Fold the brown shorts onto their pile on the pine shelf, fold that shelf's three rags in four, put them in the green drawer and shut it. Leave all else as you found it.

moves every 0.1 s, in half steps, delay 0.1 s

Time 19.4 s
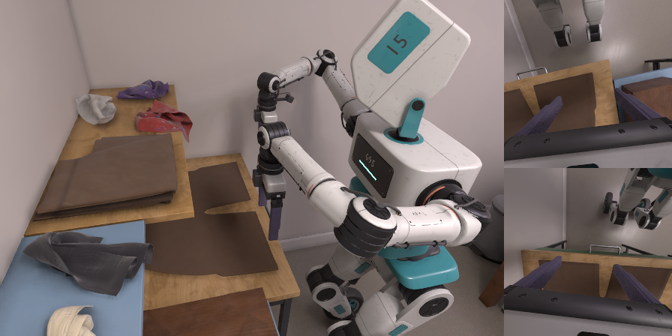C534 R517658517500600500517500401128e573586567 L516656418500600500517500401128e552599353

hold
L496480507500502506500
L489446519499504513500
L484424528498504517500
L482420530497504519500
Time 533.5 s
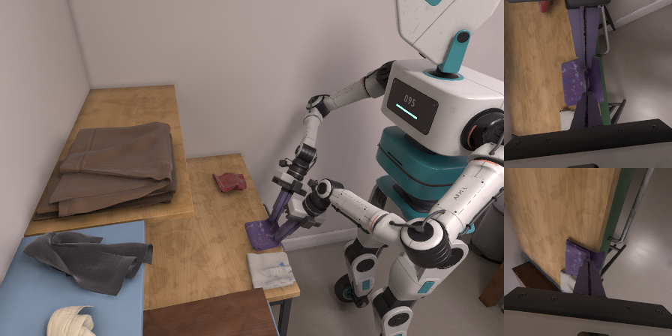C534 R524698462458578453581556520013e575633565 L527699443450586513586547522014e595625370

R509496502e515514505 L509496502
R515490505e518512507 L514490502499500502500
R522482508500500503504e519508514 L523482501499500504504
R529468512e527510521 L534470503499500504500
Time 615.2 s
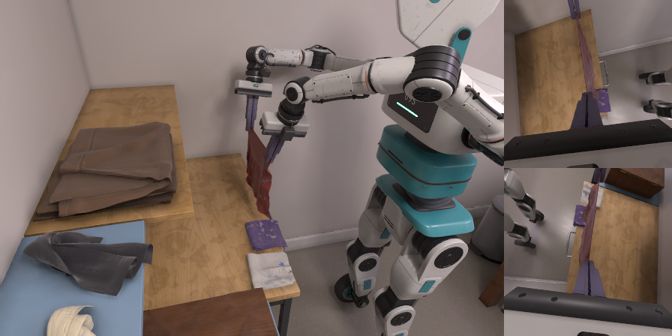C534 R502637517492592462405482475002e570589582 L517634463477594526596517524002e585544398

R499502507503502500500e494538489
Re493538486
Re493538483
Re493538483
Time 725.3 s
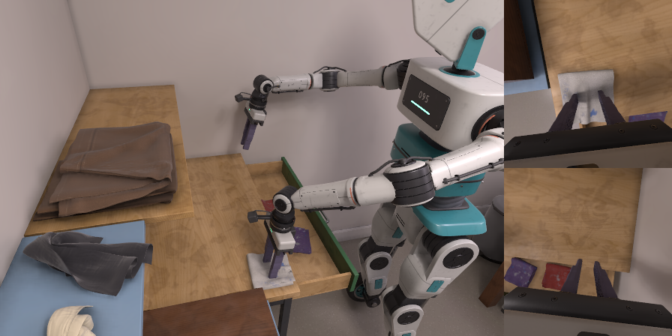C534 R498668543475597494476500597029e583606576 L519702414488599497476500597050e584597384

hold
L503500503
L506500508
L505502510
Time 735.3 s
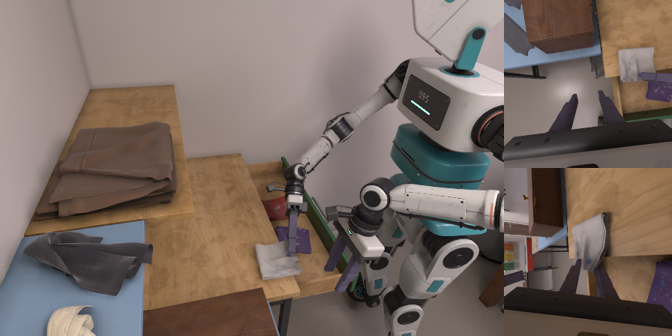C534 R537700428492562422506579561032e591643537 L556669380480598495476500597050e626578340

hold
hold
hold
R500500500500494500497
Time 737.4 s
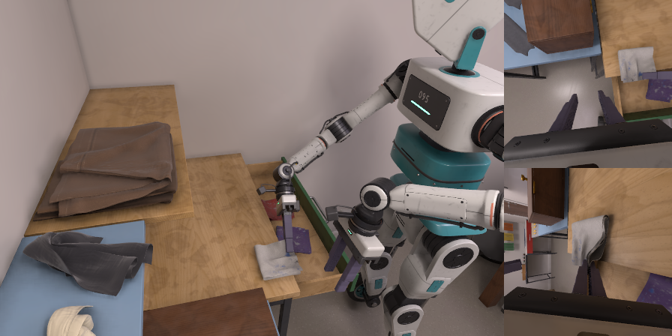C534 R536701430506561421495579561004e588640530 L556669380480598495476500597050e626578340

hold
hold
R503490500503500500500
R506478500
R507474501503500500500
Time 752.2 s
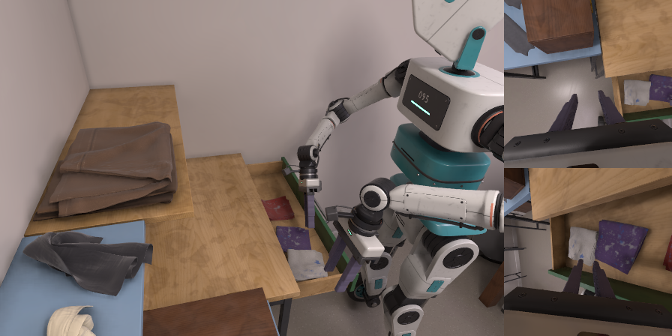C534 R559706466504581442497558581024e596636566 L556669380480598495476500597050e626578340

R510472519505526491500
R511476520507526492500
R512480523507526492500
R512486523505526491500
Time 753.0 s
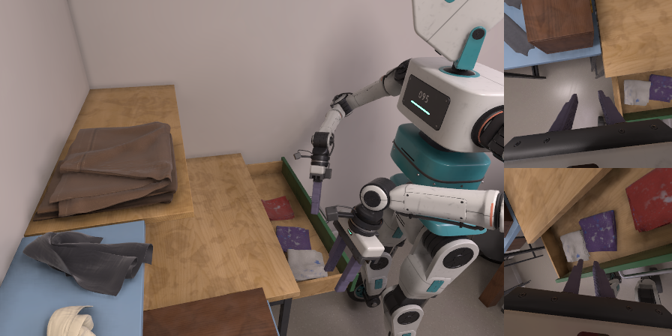C534 R565698476492586450539548578024e603634577 L556669380480598495476500597050e626578340

R516500527507526492500
R518500529505526491500
R519502530505526491500
R520500528507526492500
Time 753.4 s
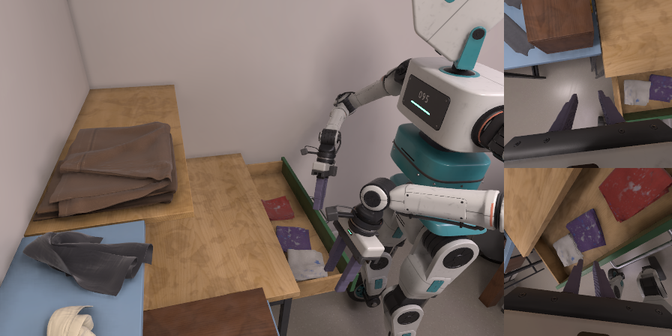C534 R569698483488589456557542571024e608634581 L556669380480598495476500597050e626578340

R520500528507524492500
R519502530505524491500
R521502531505526491500
R521500531507526492500
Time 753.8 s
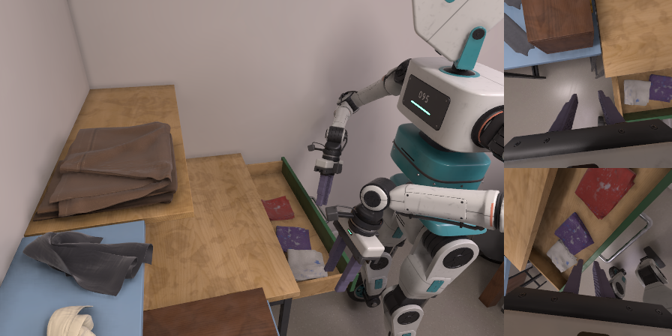C534 R573699489486592462572536559024e612633584 L556669380480598495476500597050e626578340

R522500530507526492500
R519502530505526491500
R518504531505526491500
R521512534505524491500e512492513
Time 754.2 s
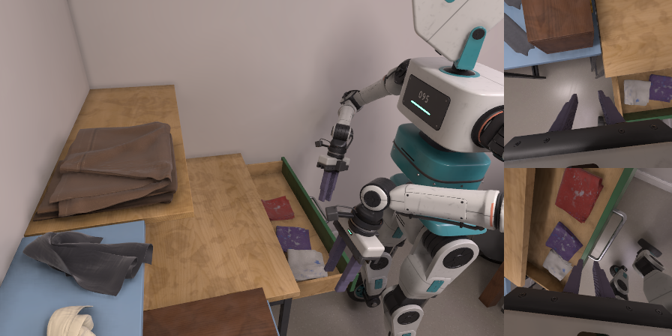C534 R578699496485594469585528545024e616633586 L556669380480598495476500597050e626578340

R521520534507524492500e514494512
R519528533507526492500
R516536527505524491500
R507550514504518493500
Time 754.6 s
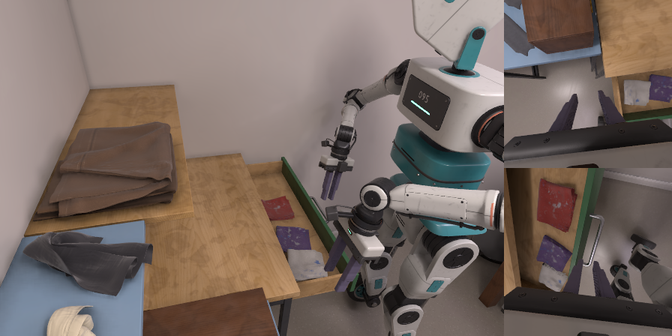C534 R582705503486596476593521529024e620633588 L556669380480598495476500597050e626578340

R497556500504512495500
R498538496
hold
hold
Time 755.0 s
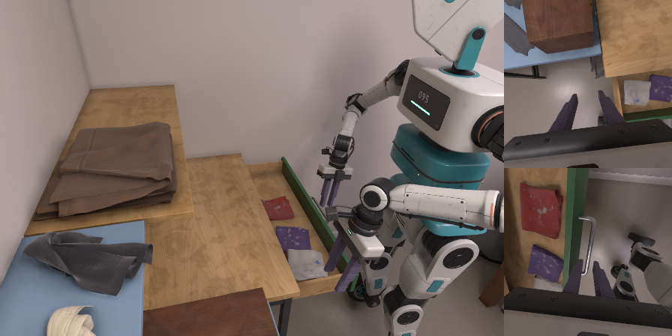C534 R582713503486597479595519524024e621636586 L556669380480598495476500597050e626578340

hold
R497510497
R497522495
R497528495
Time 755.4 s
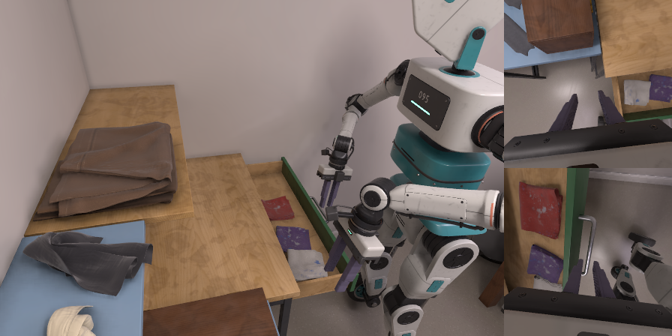C534 R581715503486597479595519524024e621638585 L556669380480598495476500597050e626578340

R495526493
R495526493
R497526495
R497524495
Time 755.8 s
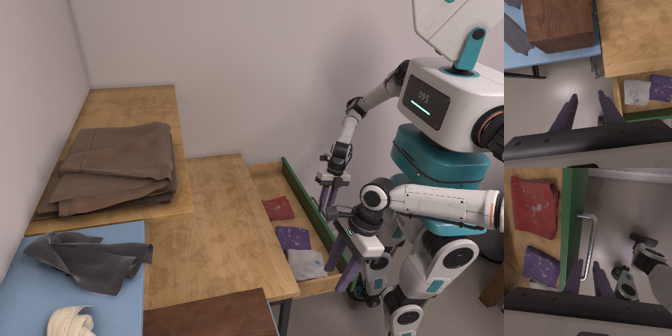C534 R581721501487597479595519524024e621640582 L556669380480598495476500597050e626578340

R497524495
hold
R498504499
hold
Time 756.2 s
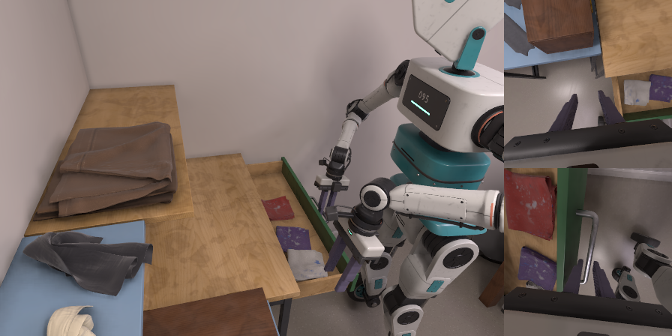C534 R580724500486597479595519524024e621642580 L556669380480598495476500597050e626578340

R500500500500502500476
hold
hold
hold
hold
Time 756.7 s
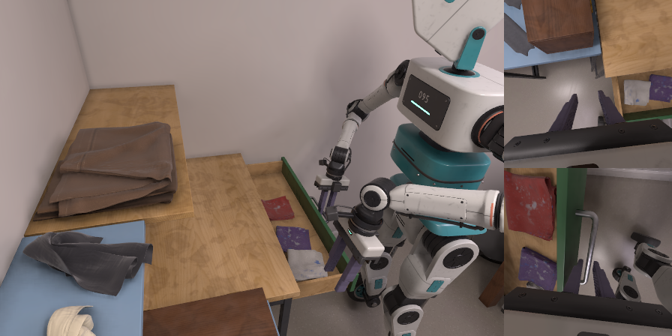C534 R580724500486597479595519524017e622642580 L556669380480598495476500597050e626578340

hold
R502500501500500500500
hold
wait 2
R494500498e493496499
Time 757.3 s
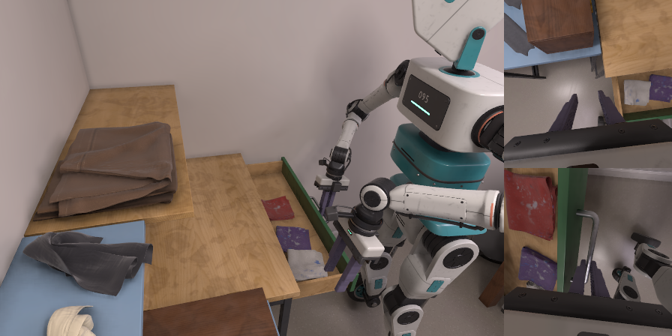C534 R580724500486597479595519524012e622642580 L556669380480598495476500597050e626578340

R487500497499500502500
R476500495499500504500
R465500491498502506500
R454500489498502509500
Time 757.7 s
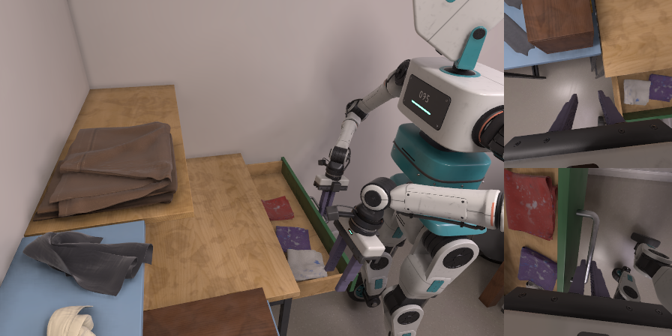C534 R578724500486597479595519524012e620641580 L556669380480598495476500597050e626578340

R451500489
R450500488498502509500
R447500488496502510500
R444500486496502510500
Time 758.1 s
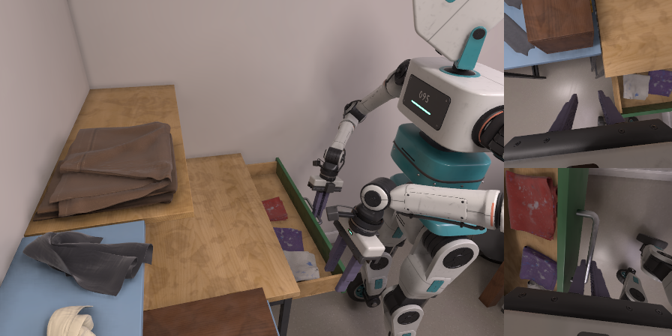C534 R571724498483596477594522524012e617642577 L556669380480598495476500597050e626578340

R442500487499502510500
R441500486498502511500
R441500486e478502483
R441498486496502510500
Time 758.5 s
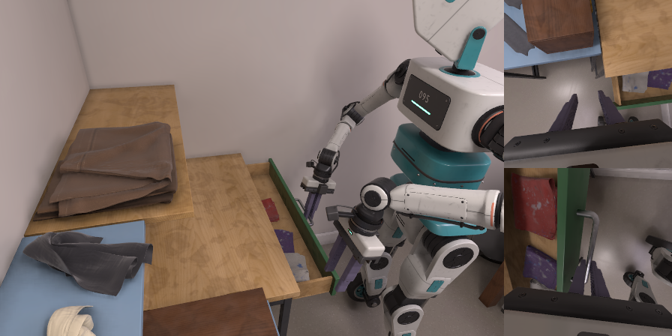C534 R561724496479595477593526524012e613643574 L556669380480598495476500597050e626578340

R441498486496502510500
R439498484498502511500
R439498484498502511500
R441498486496502510500
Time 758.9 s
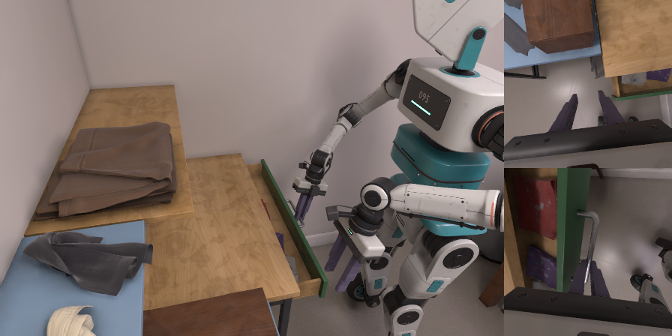C534 R551724493475594476592531524012e610644570 L556669380480598495476500597050e626578340

R444498486496502510500
R445498487498502509500
R448498487498502509500
R450498488498502509500
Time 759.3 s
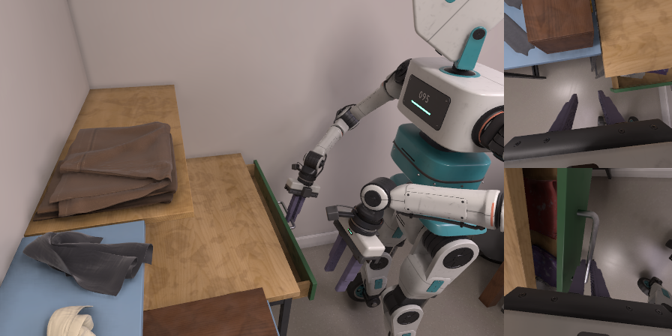C534 R542724491471592475591535523012e607645566 L556669380480598495476500597050e626578340

R454498489498502509500
R457498489498502509500
R458498490498502509500
R463498491e486496488
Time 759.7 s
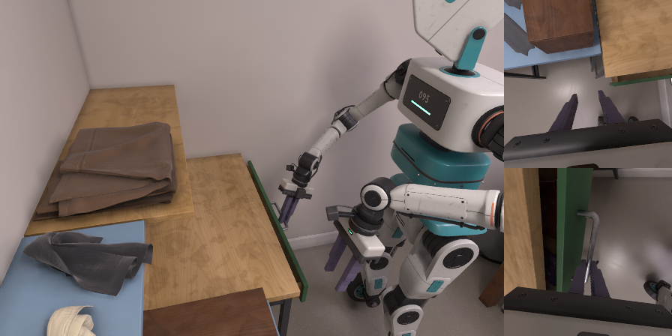C534 R537724490469591474590537523012e605645563 L556669380480598495476500597050e626578340

R470498492499502507500
R478498494
hold
hold
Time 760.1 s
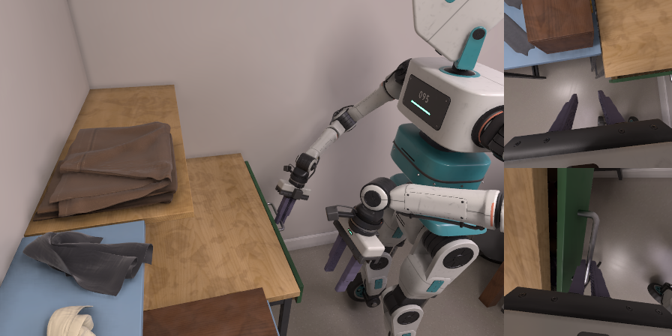C534 R534724489467591474589539523012e603644562 L556669380480598495476500597050e626578340

R478498494
R471498494
R467498492
R468498491498500506500
R470498492
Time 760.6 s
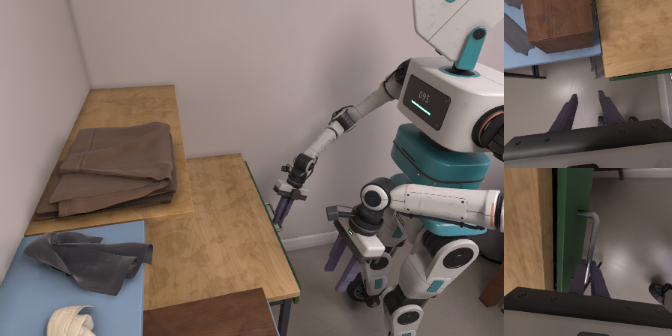C534 R530724488467591474589539523012e601644559 L556669380480598495476500597050e626578340

R471498494
R474498493
R478498494499502504500
R481498494
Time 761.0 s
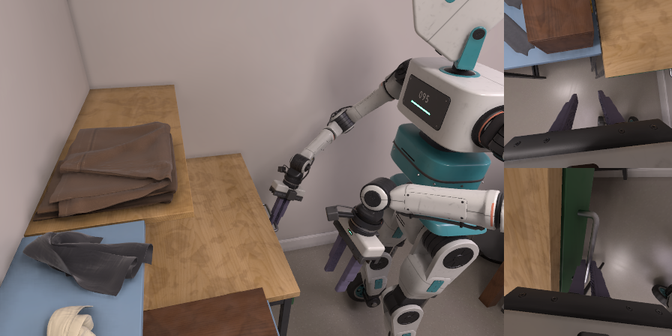C534 R526724487466590473589540523012e599644557 L556669380480598495476500597050e626578340

R483498496
R481498494
R480498496
hold
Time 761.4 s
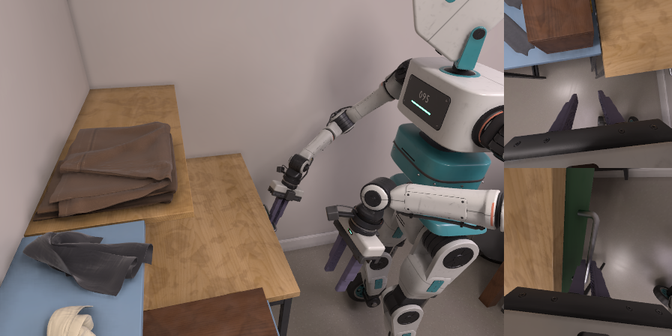C534 R526724487466590473589540523012e599644557 L556669380480598495476500597050e626578340

hold
R484496497
R489496498498502506510
R496496499499502504504
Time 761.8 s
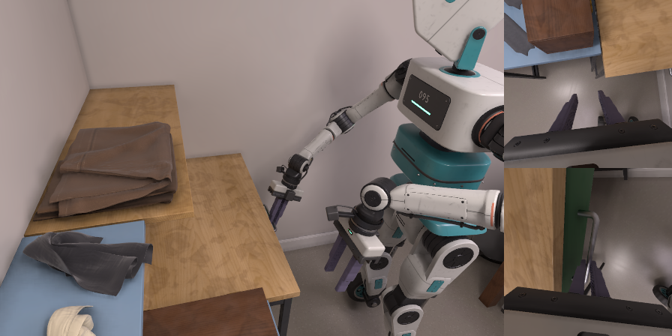C534 R526724487465590473588541523012e599644557 L556669380480598495476500597050e626578340

R500496500499500504512 L500500500
hold
hold
R500500500500502500500
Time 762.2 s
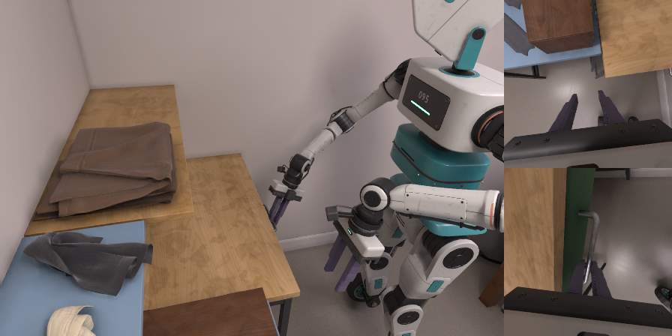C534 R526724487464589473588542523018e600644558 L556669380480598495476500597050e626578340

hold
hold
hold
R503496503
R505490504
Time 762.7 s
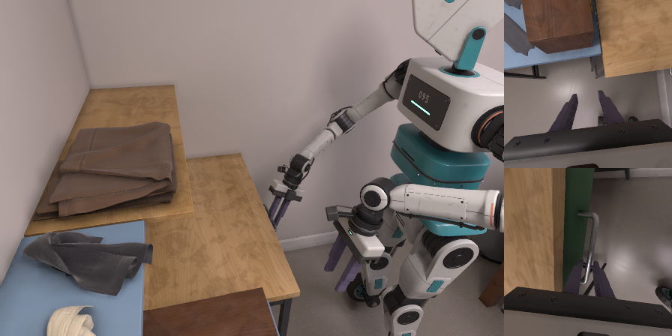C534 R526723487464589473588542522024e600644558 L556669380480598495476500597050e626578340

R509478508
R513468509
R516460512
R519452514500500500509
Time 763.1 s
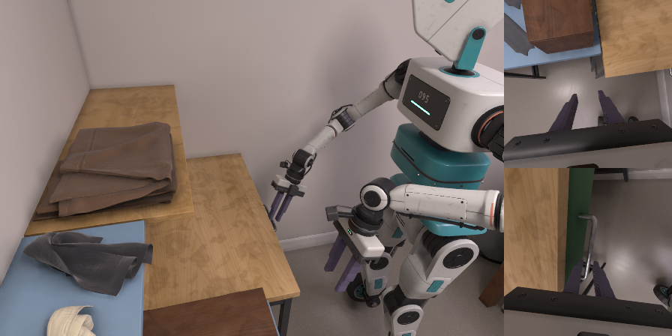C534 R529717489464589473588542522024e602643563 L556669380480598495476500597050e626578340

R524444518501500498500e501478538
R525438519501500496518
R530434518501500493500
R534436516502500491527
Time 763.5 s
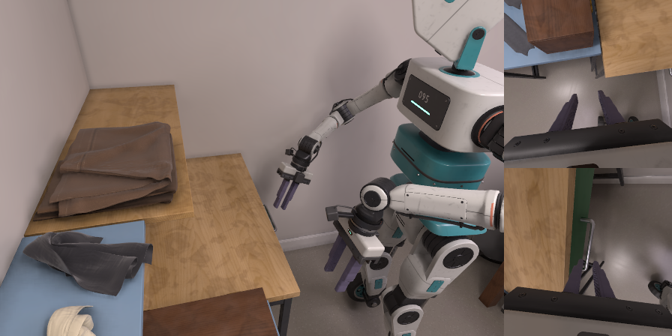C534 R535703493466590474589540522024e602638571 L556669380480598495476500597050e626578340

R539438516502498491500
R542440513501498490536
R545442512502500489500
R543446511504500490500
